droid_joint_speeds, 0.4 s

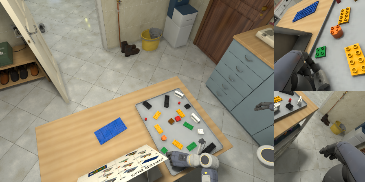R joints -8 64 65 103 -28 -108 -67, 470 -400 1041, 0 0 -100, 100 0 0, 96, tips 15 -12 123, 21 106 124, 4 106 125, -13 107 122, -28 104 102. L joints 19 44 -64 77 2 -91 79, 576 146 867, 0 0 -100, -77 -63 0, 24, tips 16 -20 106, 16 -74 108, 6 -43 74, -10 -41 66, -22 -39 60. Torso joints 619. Base. Camera 546 474 1845, 47 -33 -82, -53 -84 4

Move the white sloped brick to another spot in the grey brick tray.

[0.00, 0.00, 0.00, 0.00, 0.00, 0.00, 0.00, 0.00, 0.000, 0.000, 0.000, 0.000, 0.000, 0.000, 0.000, 0.000, 0.000, 0.000, 0.000, 0.000, 0.000, 0.000, 0.000, 0.00, 0.00, 0.00, 0.00, 0.00, 0.00, 0.00, 0.82, 0.002, -0.010, 0.000, 0.003, 0.012, 0.000, 0.000, 0.000, 0.000, 0.000, 0.000, 0.000, 0.000, 0.000, 0.000, 0.000, 0.000, 0.000, 0.000]
